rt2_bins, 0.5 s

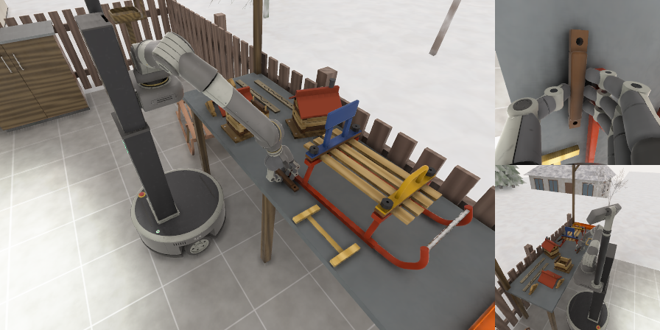R 371 -581 31, 32 0 -95, 95 0 32, 18, tips 0 -22 175, 30 19 178, 0 19 178, -30 19 178. Base. Camera -172 -1186 867, 37 62 -69, 85 -53 -2

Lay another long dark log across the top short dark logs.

0 127 133 153 128 128 132 249 128 128 128 128 128 128 128 128 128 128 128 128 128 128 128
